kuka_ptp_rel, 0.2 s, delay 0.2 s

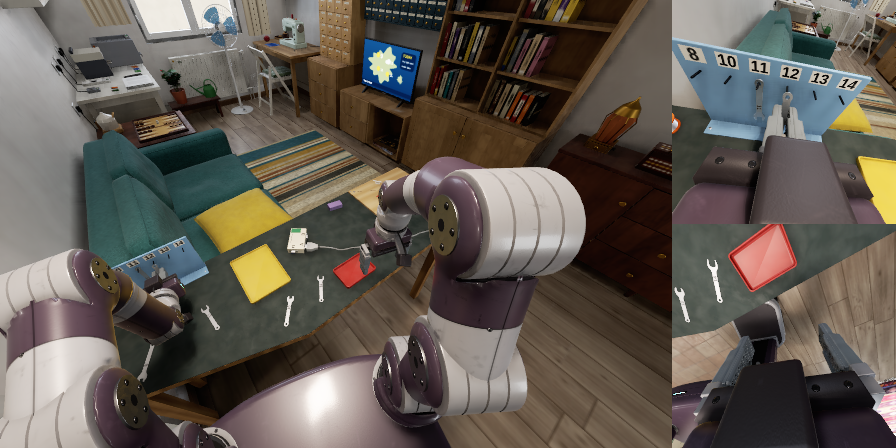R joints 17 -8 21 120 0 47 -17, 316 -266 183, 0 0 -100, 0 -100 0, 94. L joints 14 19 48 104 3 -64 -1, 540 322 106, 91 28 -31, 29 -96 -1, 9. Torso joints 597. Base. Camera 17 -27 713, 65 -24 -73, -34 -94 0

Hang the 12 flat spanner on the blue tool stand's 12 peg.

L: PTP_REL {A1 0.11, A2 0.64, A3 -0.32, A4 -0.86, A5 -0.10, A6 0.54, A7 -0.01}
L: GRIP(0.0)
